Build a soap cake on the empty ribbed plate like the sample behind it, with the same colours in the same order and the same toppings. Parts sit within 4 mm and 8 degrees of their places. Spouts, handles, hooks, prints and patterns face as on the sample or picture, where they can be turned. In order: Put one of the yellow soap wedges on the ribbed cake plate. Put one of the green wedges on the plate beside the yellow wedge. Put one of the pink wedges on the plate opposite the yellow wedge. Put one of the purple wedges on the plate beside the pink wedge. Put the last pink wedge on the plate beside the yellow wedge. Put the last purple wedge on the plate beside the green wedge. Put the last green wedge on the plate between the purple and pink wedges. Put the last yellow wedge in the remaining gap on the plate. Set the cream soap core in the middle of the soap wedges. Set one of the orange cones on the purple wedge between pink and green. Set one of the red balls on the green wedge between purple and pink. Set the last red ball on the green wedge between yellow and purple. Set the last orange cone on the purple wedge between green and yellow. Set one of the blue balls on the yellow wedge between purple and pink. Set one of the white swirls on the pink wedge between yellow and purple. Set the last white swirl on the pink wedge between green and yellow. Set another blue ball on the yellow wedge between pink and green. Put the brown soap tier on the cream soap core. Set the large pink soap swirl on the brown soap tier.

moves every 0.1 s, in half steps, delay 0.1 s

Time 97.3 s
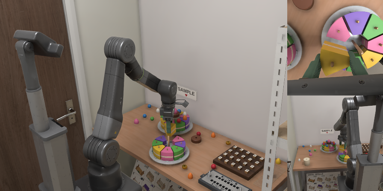C524 R520719624500600500482500402053e469595582

R500558500
R499562499501500501500
R499552499
R499536499
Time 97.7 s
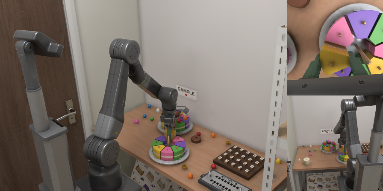C524 R520730624499600500482500402053e474599589

R499524499
R499516499
hold
hold
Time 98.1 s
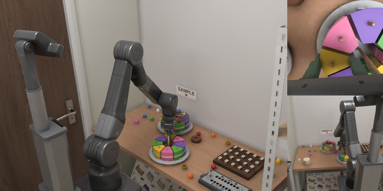C524 R520737624499600500482500402053e477602593

R500500497
hold
R499500499500500500510
hold
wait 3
